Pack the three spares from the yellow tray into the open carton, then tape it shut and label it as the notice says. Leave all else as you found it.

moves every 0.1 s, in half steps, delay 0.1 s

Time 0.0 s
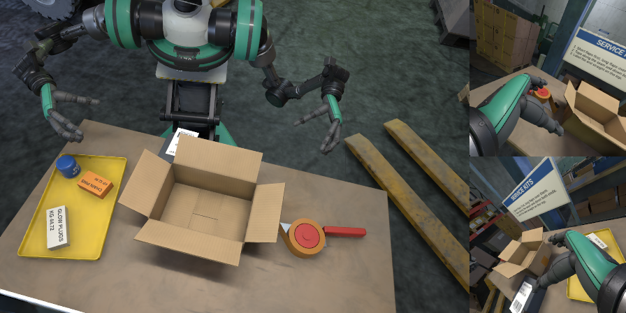C557 R413660378593534490490499401096t515488623i521606624m504606625r487607622l472604602e349676483 L568664377430548448446512584096t515512623i521394624m504394625r487393622l472396602e563711470

hold
R500492502 L500492502
R500476502e510500497 L500476502e505476509
R498460504498500500500e513490494 L500460502498500500500e506456517
R498446504e511474495 L500448504e508444517
R500448504e507468493 L500450504e512446513
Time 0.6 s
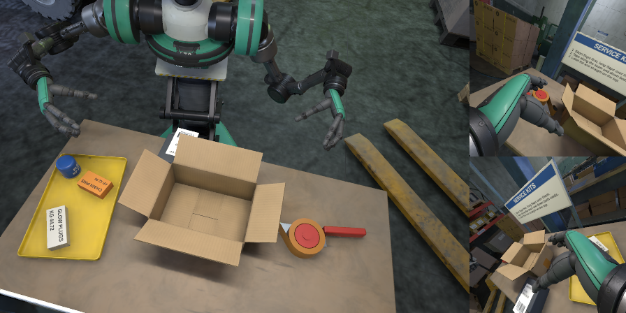C557 R413653378594534490490498401096t515488623i521606624m504606625r487607622l472604602e350675482 L568657377430548447446513583096t515512623i521394624m504394625r487393622l472396602e565706471

R500452500e506464495 L500452500e509448511
R500462496e506464499 L500460498e503452512
R500462498e506462499 L500462498e501452512
R500462500e506462501 L500462500e501452512
R500468498e506464503 L500468500e500454514
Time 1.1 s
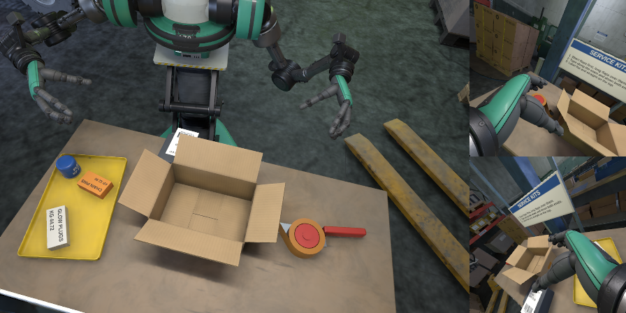C557 R413641378594534490490498401096t515488623i521606624m504606625r487607622l472604602e352665481 L568645377430548448446513584096t515512623i521394624m504394625r487393622l472396602e567692474

R500482498e508474503 L500482498e498464516
R500498498502500500500e506490501 L500498498502500500500
hold
L500500498
hold
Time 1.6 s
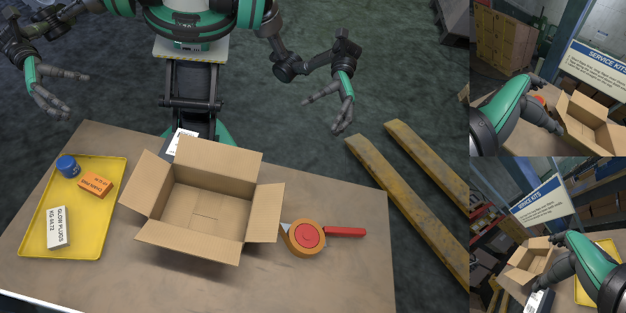C557 R413638378594534491490499400096t515488623i521606624m504606625r487607622l472604602e354660481 L568643377430548448447512584096t515512623i521394624m504394625r487393622l472396602e566685477

hold
B501502499
B504510494
B509522486
B515535478
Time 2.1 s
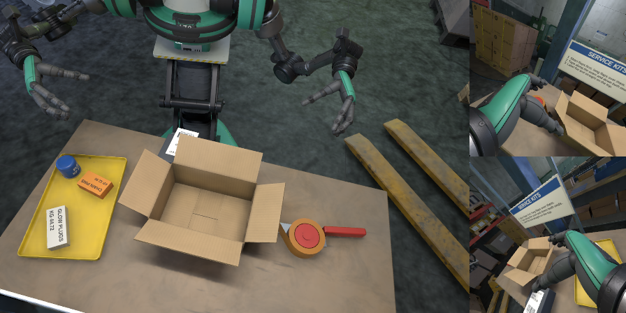C557 R413638378594533489489499401096t515488623i521606624m504606625r487607622l472604602e355660481 L568641375429549449448513584096t515512623i521394624m504394625r487393622l472396602e568685475

B519546472
B523553467
L506502497 B524555465
B524555465
B522551468
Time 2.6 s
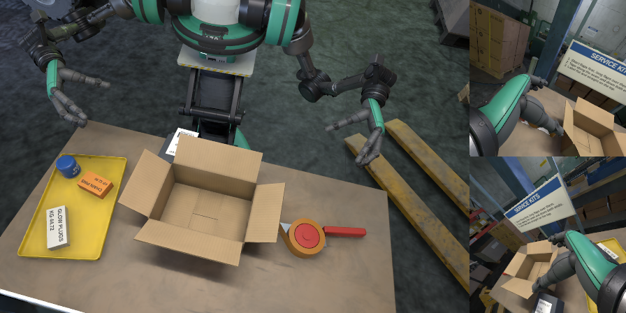C557 R427638372592534479478499403096t515488623i521606624m504606625r487607622l472604602e378660482 L581642351424548457457512590096t515512623i521394624m504394625r487393622l472396602e589685453

B520544472
B515535478
B510523485
B504510493
hold
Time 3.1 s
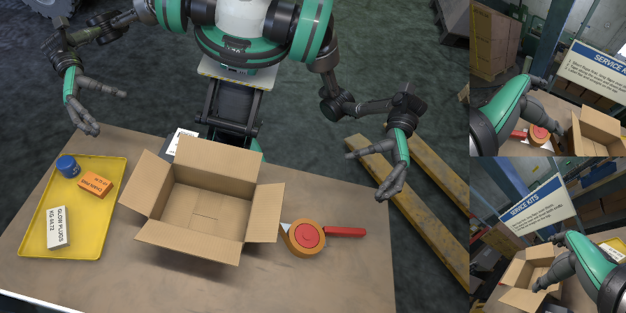C557 R436638366589534471469499405096t515488623i521606624m504606625r487607622l472604602e398660480 L587643332420548464465512593096t515512623i521394624m504394625r487393622l472396602e606685432

hold
hold
hold
hold
hold
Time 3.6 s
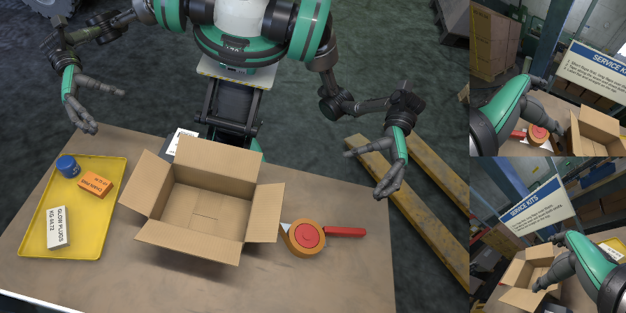C557 R435638367589534471469499405096t515488623i521606624m504606625r487607622l472604602e398660480 L586642333420548464465512593096t515512623i521394624m504394625r487393622l472396602e606685431

hold
hold
hold
R496510482506504503500t500502501i500498501m500498500r500498500l500499501 L489518489502506498500t500498501i500502501m500502500r500502500l500501501
R488522461515510506500t500507501i500493501m500492500r500492500l500495503 L475536479503514494500t500493501i500507501m500508500r500508500l500505503
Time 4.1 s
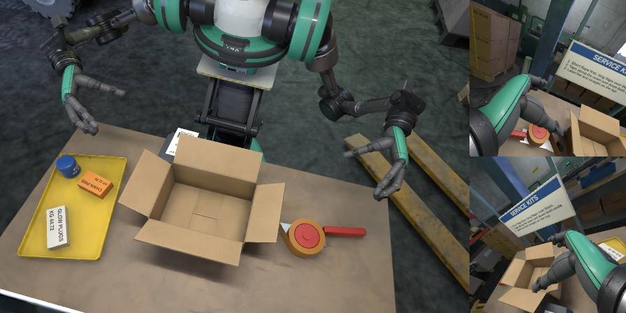C557 R435638367589534471469500405096t515488623i521606624m504606625r487607622l472604602e399660480 L586642333420549464466512593096t515512623i521394624m504394625r487393622l472396602e606685431

R480532444521516510500t500511501i500489501m500488500r500488500l500492504 L462554468505522489500t500489501i500511501m500512500r500512500l500508504
R474540432526520513500t500512500i500488500m500488500r500488500l500492504e476456452 L453568459507528487500t500487500i500513500m500512500r500512500l500508504
R472544427526524515500t500506501i500498500m500499500r500495500e491480435 L447574456506530485500t500488500i500511500m500512500r500512500l501508504
R471544425528524515500t500519501i500491501m500496500r500496500l500496502 L447574456506530485500t500488500i500511500m500512500r500512500l501508503
R473544423528524515500t500504500i500499500m500499500r500498500l500499500 L447574456508530485500t500486500i500512500m500512500r500512500l500509502
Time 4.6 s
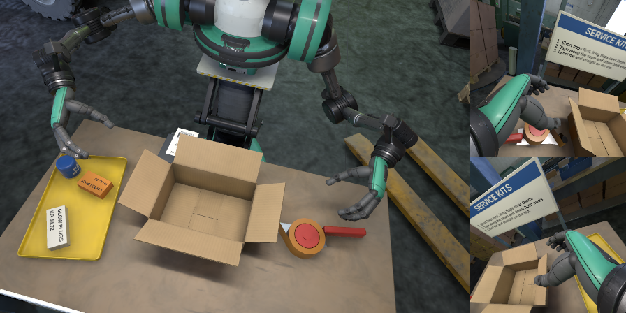C557 R429649350580550467454515413077t515502625i521593626m504595625r488593622l472595607e394651469 L574660324420559486490509599069t515495624i521412625m504411625r488411622l472407608e607683426

R475546422528524515500t501516499i500491500m500494500l500498501 L445576456508530485500t500487500i500511500m500512500r500512500l500512501
R474552427526526515500t500493499i500502499m500498500l500499500 L445574458506530485500t500489500i500512500m500512500r500512500l500512500
R472560431524526517500 L449568459505528487500t500491500i500512500m500512500r500512500l500511500
R471572441518530518500 L460554468505522489500t500491500i500513500m500512500r500512500l500511500
R470582451512532519500i500501500l500501500 L469538477503514492500t500491500i500513500m500512500r500512500l500511500
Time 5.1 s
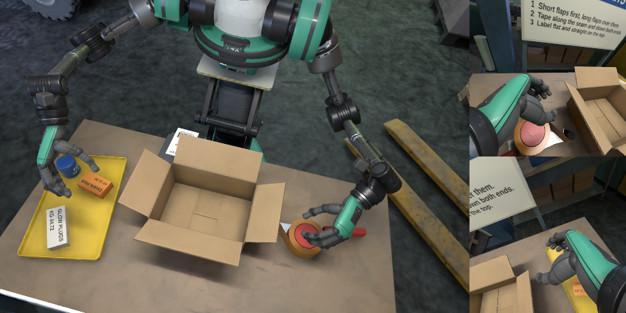C557 R421664330563569465433526430069t515506625i521590625m504590625r488591622l472592608e399652447 L561680313428569512519502598032t515477624i521431626m504431625r488430622l472425609e605678412

R462586468508532521500t500498500 L483520490502506496500t500490500i500506500m500505500r500505500l500511500
R450582482507532523500 L496504498500502498500t500494500i500505500m500505500r500505500l500505500
R436574499507528525500 Lt501492498i500506498m500504499l500505500
R423564513509524527500 L500498500t500499500i500502500m500502500
R416556522513520527500e503508506 Lt500495499i500503499m500502499
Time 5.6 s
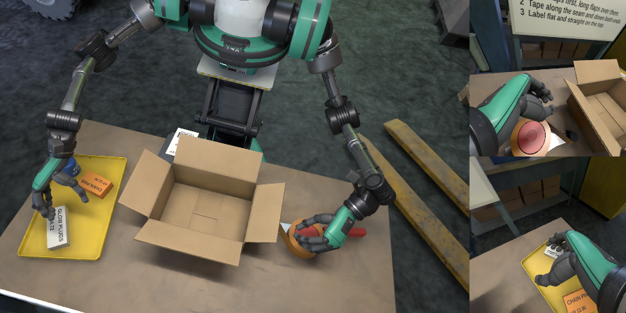C557 R407686324536583457413514453072t515503624i521590625m504590625r488591622l472593608e403655441 L558684311431571517523500597007t516465624i521444625m504441625r487441622l472438610e602676407

R418552523513518525500 Lt501485495i499507497m500504498
R434540520510514521500 Lt499500500i500499500m500501500
R453526515508510515500 Lt499505502i500496501m500499501
R477512509503506508500
R492504503500502504500 Li500498501
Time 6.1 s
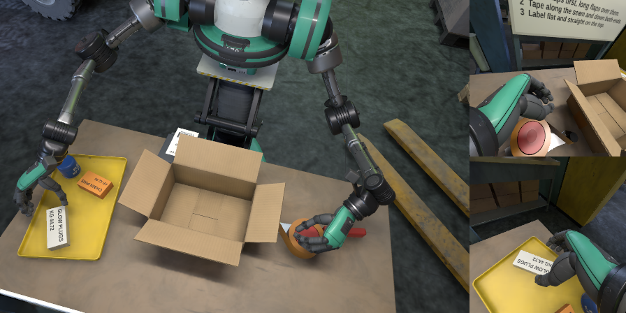C557 R388697329515591462406501466072t515503624i521590625m504590625r488591622l472593608e403656442 L558684311431571517523500597006t515463624i521443625m504443625r488441622l472439609e602676407

hold
hold
hold
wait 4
R505522491
R510546481t500503500i500497500m500497500r500497500l500497501
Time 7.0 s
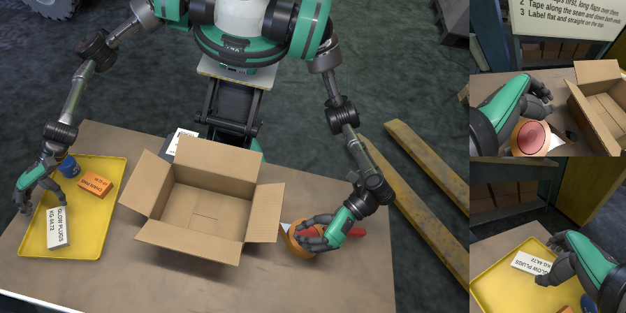C557 R388698329514591462406500466072t515503624i521590625m504590625r488591622l472593608e403656442 L558684311431571517523500597008t515465625i521442626m504442625r488441622l472439609e602676407

R513560476t500505500i500495500m500495500r500495500l500495501
R511558477i500495500m500495500r500495500
R510552479500500500500t500504500i500496500m500496500r500496500l500497500e517502476
R506542483t500503500m500499500l500498500
R503522492t500511500i500495500m500497500
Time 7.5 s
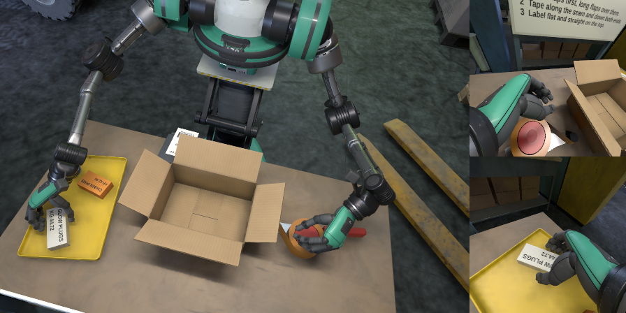C557 R391713323514591462406500466061t515508624i521584625m504585625r488585622l472587609e409659436 L558684311431571517523500597008t515465625i521442626m504442625r488441622l472439609e602676407

Rt500502500i500499500m500499500r500499500
Rt500499500
Rt500501500i500497500m500497500r500497500l500497500
Rt500504500i500495500m500495500r500495500l500495500
R500500500i500495500m500495500r500495500l500495500
Rt500504500i500501500m500495500r500495500l500495500
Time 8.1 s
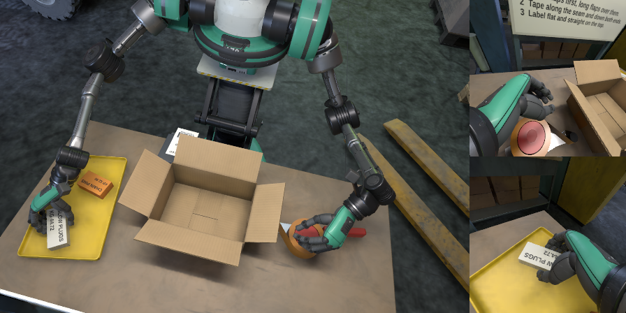C557 R391715322514591462406500466051t515514625i521580625m504581625r488582622l472583609e410660434 L558684311431571517523500597008t515465625i521442626m504442625r488441622l472439609e602676407

Rt500499500m500495500r500495500l500495500
Rt500504500i500497500m500499500r500495500l500496500
Rt500513498i500492499m500498499r500499500
Rt501522496i500488499m500497499r500498500
Rt501522495m500496498l500499500
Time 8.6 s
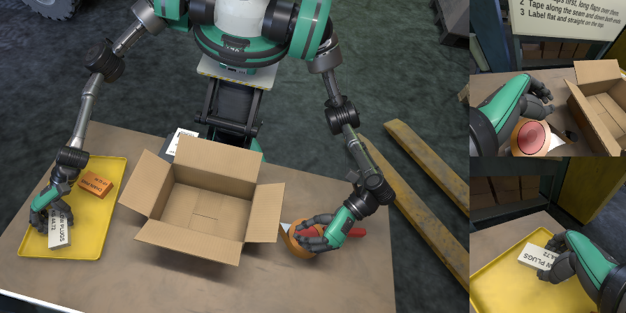C557 R391715322514591462406500466047t516516625i521577625m504577625r488576622l472576609e410660434 L558684311431571517523500597008t515465625i521442626m504442625r488441622l472439609e602676407

Rt501523495i500488498m500493498r500497499
Ri500487498l500498500
Rt500521496m500493499
hold
R500494500
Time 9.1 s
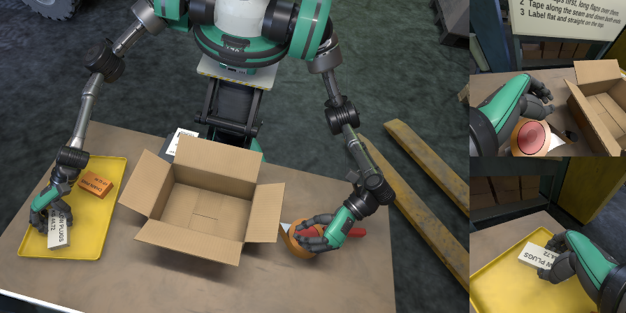C557 R391715322514591462406500466044t516518624i521577625m504577625r487576621l472575609e410660434 L558684311431571517523500597008t515465625i521442626m504442625r488441622l472439609e602676407

R500474500
R502448500
R512428501498494500500
R524418501498488500500t499522495i499488498l501498500
R546418499496480500500
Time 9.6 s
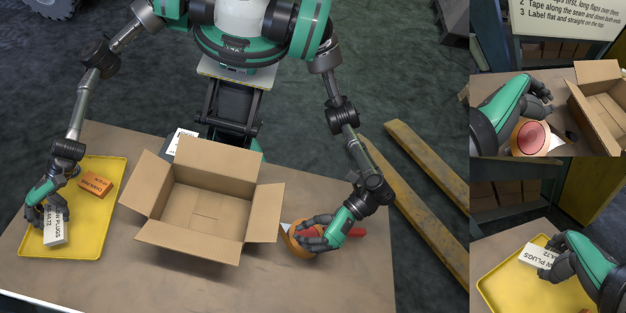C557 R393703322515591461407499463044t516517624i521576625m504576625r487576621l472575609e408657436 L558684311431571517523500597008t515465625i521442626m504442625r488441622l472439609e602676407

R564422497494472503500
R574426498494466503500
R578428497494464501500
R583432501494466501500
R583436505496470500500
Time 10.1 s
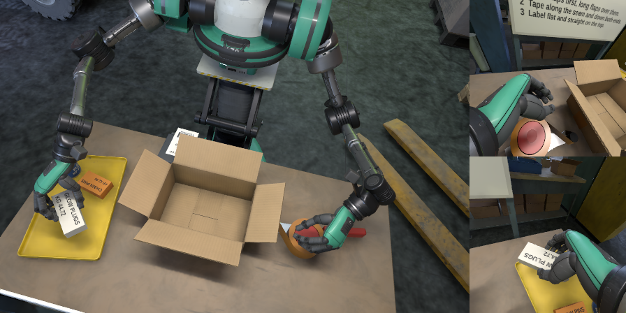C557 R412683321524589462421496439044t516517624i520576625m504576625r487576621l473575609e403652439 L558684311431571517523500597008t515465625i521442626m504442625r488441622l472439609e602676407

R585440506498472498500
R588442510498474496500
R590446514497476494500
R590450516497478494500e509500487
R593454518500478496500
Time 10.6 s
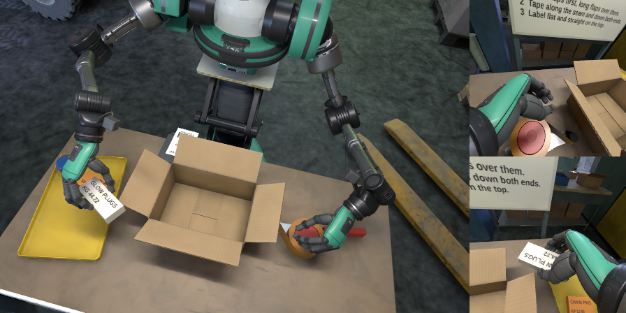C557 R436668325535588467438495422044t516517624i520576625m504576625r487576621l473575609e402649438 L558684311431571517523500597008t515465625i521442626m504442625r488441622l472439609e602676407

R593458520502478496500
R597466517502478496500
R600480515502476500500
R602502513504474504500
R600520511507474505500
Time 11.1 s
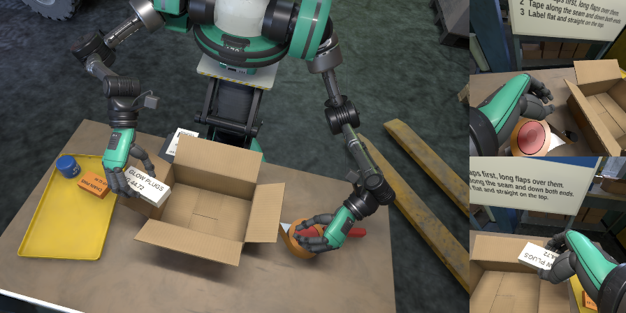C557 R462660330542587476456497410044t516517624i520576625m504576625r487576621l473575609e406649431 L558684311431571517523500597008t515465625i521442626m504442625r488441622l472439609e602676407

R597538507507476507500t498522495m501494499l499499500
R591550504507476507500
R581560501505482506500
R568566496502488504500e538530482
R548558497500494502500
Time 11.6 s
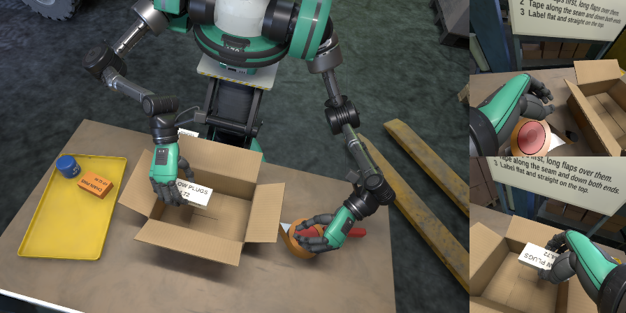C557 R487673332540591490475500403044t515517624i520576625m504577625r487576621l472576609e416652423 L558684311431571517523500597008t515465625i521442626m504442625r488441622l472439609e602676407

R530546497500498502500
R514524498
R504506500
hold
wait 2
R497518508
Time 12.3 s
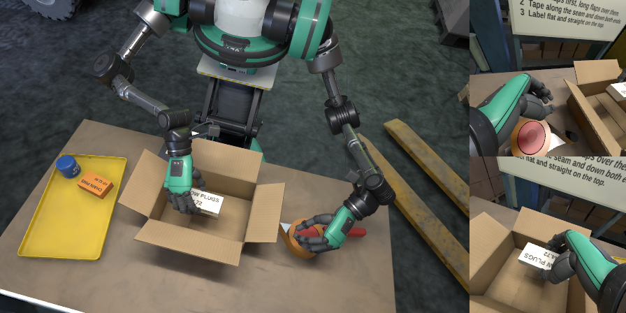C557 R492681332539591491476500403044t515517624i520576625m504577625r487576621l472576609e421656421 L558684311431571517523500597008t515465625i521442626m504442625r488441622l472439609e602676407

R496540517
R498566514
R499584506
R498590500r501498500l501498500
R500584498
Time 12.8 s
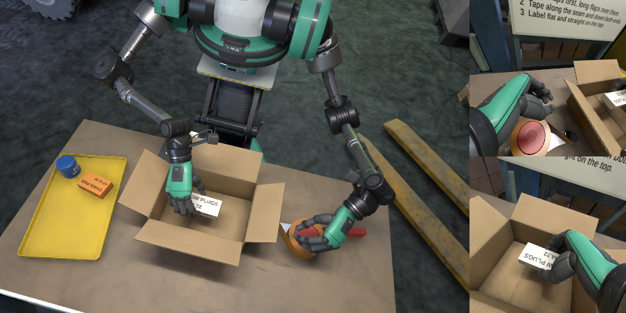C557 R492694334539591491476500403044t515517624i520576625m504577625r487576621l472576609e420661425 L558683311431571517523500597008t515465625i521442626m504442625r488441622l472439609e602676407

R500568500
R500550502
R500538502e509518509
R500530500t500517497i500491499m500495499r500498500l500499500
R500518500t500506500i500497500m500498500r500499500
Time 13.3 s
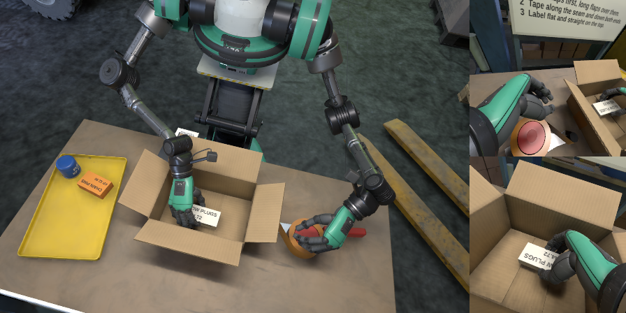C557 R492712334540591491477500403044t514517624i520576625m504577625r488577622l472576609e423667428 L558684311431571517523500597008t515465625i521442626m504442625r488441622l472439609e602676407

R500504500500498500500t500499500i500501500m500501500r500501500l500501500
Rt500499500r500502500l500502500
Rt500499500i500502500m500502500r500502500l500503500
Rt500498500i500502500m500503500r500503500l500503500
Rt500494500i500506500m500506500r500506500l500507500
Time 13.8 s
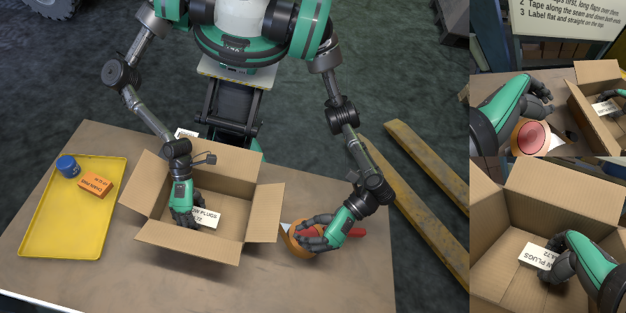C557 R492714334540591491477500403049t515515625i521579626m504579626r488579622l472578609e423667428 L558684311431571517523500597008t515465625i521442626m504442625r488441622l472439609e602676407

Rt500492500i500508500m500507500r500508500l501508500
Rt500494500i500506500
hold
Rl500501500
Rl499501500
Rl499502500
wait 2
R500476502
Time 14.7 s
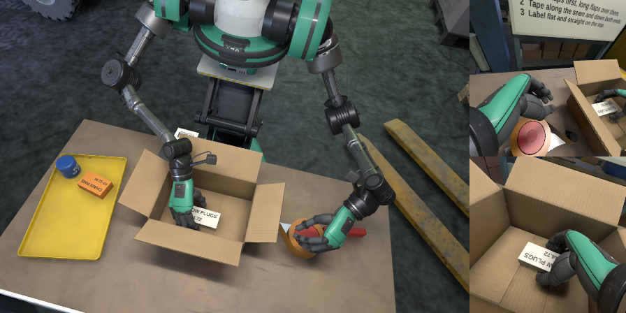C557 R492714334540591491477500403065t515507625i521587626m504586626r488587622l472589609e423667428 L558684311431571517523500597008t515465625i521442626m504442625r488441622l472439609e602676407

R500448502
R500420500
R502404500
R500396500
R498396502t500501500
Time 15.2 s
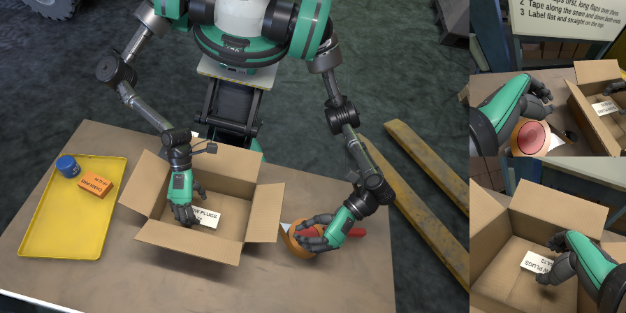C557 R492698334540591491477500403065t515507625i521587626m504586626r488587622l472589609e420662426 L558683311431571517523500597008t515465625i521442626m504442625r488441622l472439609e602676407

R492394503502502500500e494468481
R483398506506504497500t500497500i500503500m500504500r500504500l500503499
R459414511509506495500t500494500i500506500m500507500r500506500l500505498
R431430516515508494500
R412448522519512492500
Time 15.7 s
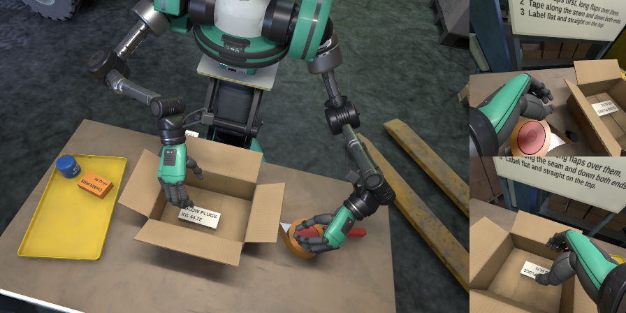C557 R487672335541591493474504404071t515504625i521590626m504590626r488591622l472592608e417653422 L558684311431571517523500597008t515465625i521442626m504442625r488441622l472439609e602676407

R404464525521514490500
R401478529519510492500
R401488531515508494500
R401500535509504495500
R402510539504502496500e459502567
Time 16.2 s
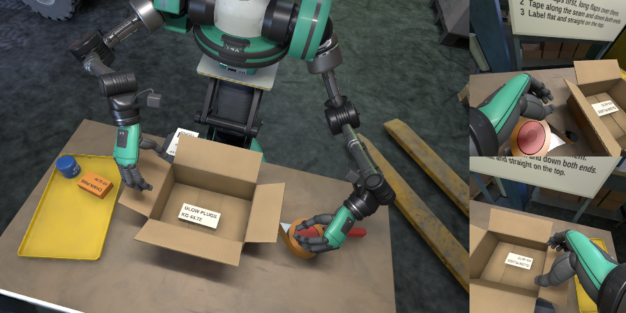C557 R462663342547588504465522409076t515501625i521592626m504593626r488593622l472594607e405647431 L558684311431571517523500597008t515465625i521442626m504442625r488441622l472439609e602676407

R404520541500498498500
R408530541496496498500
R412536540494496501500
R414542540492496503500
R415548536490498503500
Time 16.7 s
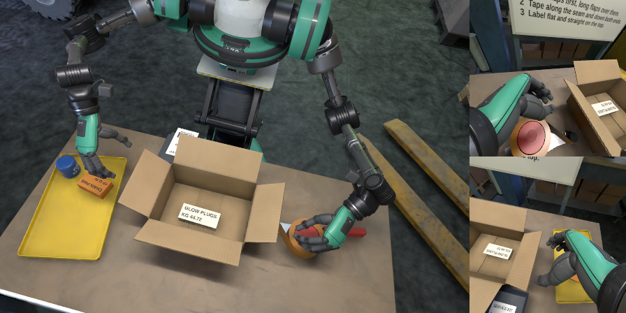C557 R436669352549587503467522408076t515501625i521592626m504593626r488593622l472594607e395646452 L558683311431571517523500597008t515465625i521442626m504442625r488441622l472439609e602676407

R417556534491502505500
R423562529489506507500
R426568524489508509500
R432570522487510512500
R440570519487512512500
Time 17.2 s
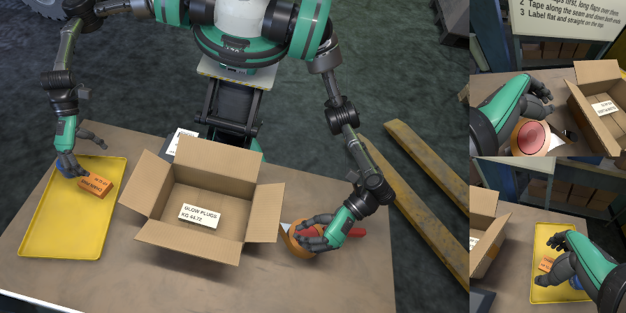C557 R414685360544589493464511407076t515501625i521592626m504593626r488593622l472594607e390640471 L558683311431571517523500597008t515465625i521442626m504442625r488441622l472439609e602676407

R453558513489510509500
R467542508493506507500
R482522504496504504500
R494508503
hold
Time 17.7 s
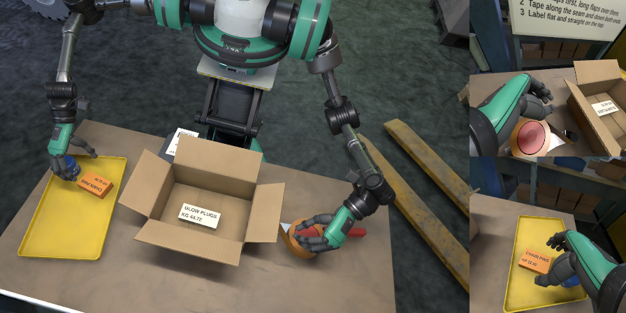C557 R402698363537591483457500410077t515501625i521592626m504593626r488593622l472594607e390638477 L558684311431571517523500597008t515465625i521442626m504442625r488441622l472439609e602676407

hold
R505520491
R512544485t500501500i500498500m500497500r500498500l500494502
R516556482t500504500i500496500m500495500r500495500
R516554484
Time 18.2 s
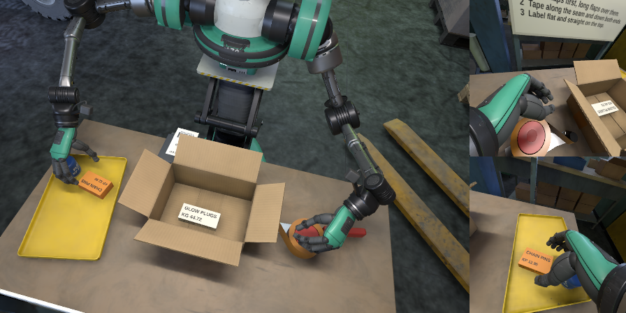C557 R403703361537591483457500410076t515501625i521592626m504592626r488592622l472593608e390642475 L558683311431571516523500597008t515465625i521442626m504442625r488441622l472439609e602676407

R517548488t500504500i500496500m500496500r500496500
R515538492t500503500i500497500
R509522495t500504500
Rt500501500
Rt500503500i500498500m500498500
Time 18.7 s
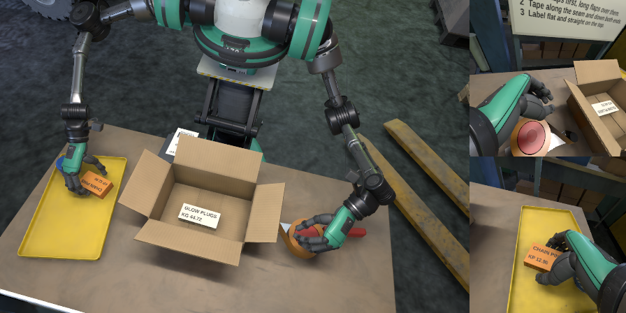C557 R407715358537591483457500410065t515507625i521586626m504587626r488587622l472588609e393650471 L558684311431571517523500597008t515465625i521442626m504442625r488441622l472439609e602676407

Rt501510500i500494500m500496500r500494500l500494500
Rt500503500i500496500m500495500r500495500
Rt500503500i500496500m500495500r500495500l500495500
Rt500503500i500501500m500495500r500495500l500495500
R500500502t500503500m500499500r500495500l500495500
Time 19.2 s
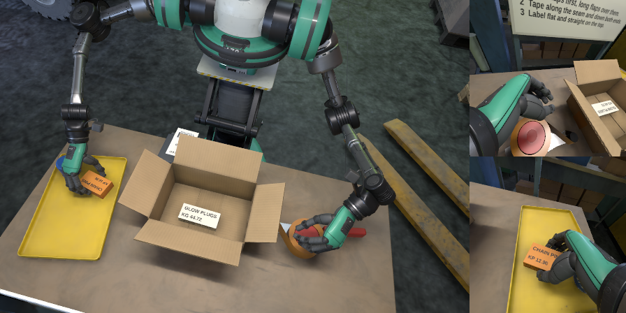C557 R407715358537591483456500410054t515513625i521582626m504582626r488582622l473582609e393650471 L558684311431571517523500597008t515465625i521442626m504442625r488441622l472439609e602676407

Rt500504499i500497499m500499499r500498500l500497500
Rt500512498i500492499m500497499
Rt501520497i500488499m500494499r500497499l500499500
Rt501521497
Rt501522496i500488499m500493499l500498500
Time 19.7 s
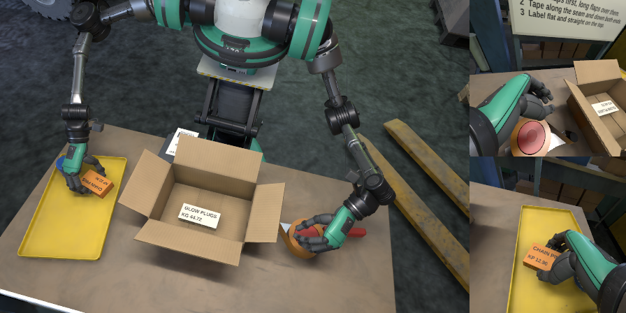C557 R407715358537591483457500410050t516515624i521580625m504580625r488579622l473578609e393650471 L558684311431571517523500597008t515465625i521442626m504442625r488441622l472439609e602676407

Rt500522496m500493499r500497500
Rl500498500
hold
R500494500
R500474500
R502448500
R508426499498502500500
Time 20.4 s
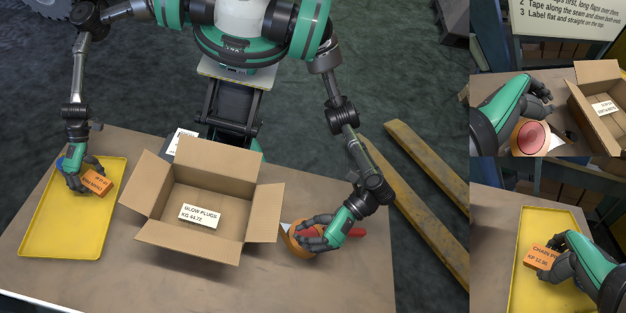C557 R407713358537591483456500410049t516515624i521579625m504579625r488578622l472577609e393649472 L558684311431571517523500597008t515465625i521442626m504442625r488441622l472439609e602676407

R518414498498502498500
R532408496498504496500
R545408493495506494500
R553408492495506493500
R555410492495506493500
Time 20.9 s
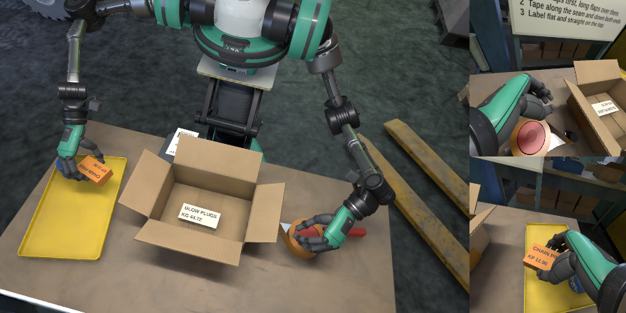C557 R414691357538590479453499412049t516515624i521579625m504579625r488578622l472577609e390642473 L558684311431571517523500597008t515465625i521442626m504442625r488441622l472439609e602676407

R559412487495506494500
R562418483
R569430470498496502500
R577448455499490506500
R584468444501486510500
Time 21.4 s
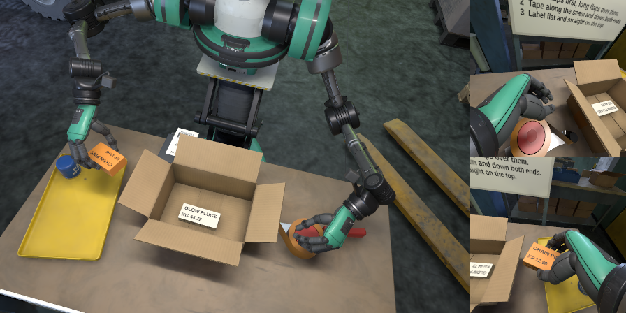C557 R430668353540588475451498413049t516515624i521579625m504579625r488578622l472577609e392645464 L558683311431571516523500597008t515465625i521442626m504442625r488441622l472439609e602676407

R590484443503484512500
R595496453503484508500
R598504463502484504500
R601510470502486500500t499522496r500497500l501498500
R602514474502486498500
